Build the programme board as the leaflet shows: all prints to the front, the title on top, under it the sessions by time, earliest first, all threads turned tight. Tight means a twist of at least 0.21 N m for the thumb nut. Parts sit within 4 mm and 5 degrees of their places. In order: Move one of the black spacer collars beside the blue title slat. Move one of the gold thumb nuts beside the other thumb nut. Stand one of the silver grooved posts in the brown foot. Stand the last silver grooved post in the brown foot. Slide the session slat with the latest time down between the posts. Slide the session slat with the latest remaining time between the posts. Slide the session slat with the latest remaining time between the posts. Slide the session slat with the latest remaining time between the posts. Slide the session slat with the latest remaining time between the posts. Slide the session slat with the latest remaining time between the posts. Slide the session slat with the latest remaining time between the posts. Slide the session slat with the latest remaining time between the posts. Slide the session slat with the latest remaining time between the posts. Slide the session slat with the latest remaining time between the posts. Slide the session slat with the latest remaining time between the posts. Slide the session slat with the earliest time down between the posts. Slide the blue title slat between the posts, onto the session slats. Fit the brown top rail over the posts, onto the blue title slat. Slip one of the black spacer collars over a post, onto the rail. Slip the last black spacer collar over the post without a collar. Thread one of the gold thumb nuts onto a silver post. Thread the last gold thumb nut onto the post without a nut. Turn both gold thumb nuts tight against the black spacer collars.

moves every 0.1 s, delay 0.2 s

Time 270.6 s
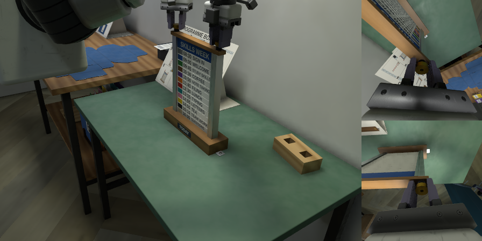C530 R526569471500600500564500423025e537496394 L494569521500600500406500533027e430532570

L500499500500506500500
L500499500500513500500
L500499500500516500500
L500499500500516500500e500497500
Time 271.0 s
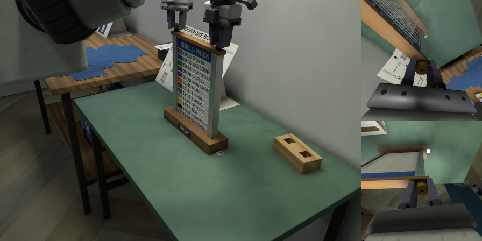C530 R526569471500600500564500423025e537496394 L494569521500600500408499538027e430532570

L500499500500516500500
L500499500500516500500
L500500500500516500500
L500500500500516500500
